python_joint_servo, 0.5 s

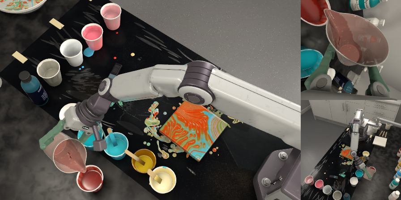R joints -17 70 65 80 38 -7, 564 316 140, 27 73 -63, 51 45 73, 75. Camera 219 381 954, 26 -34 -90, -80 -61 0
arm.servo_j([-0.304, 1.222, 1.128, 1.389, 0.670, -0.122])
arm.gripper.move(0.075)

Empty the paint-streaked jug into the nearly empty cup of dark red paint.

arm.servo_j([-0.241, 1.344, 0.753, 1.009, 0.959, 0.722])
arm.gripper.move(0.073)
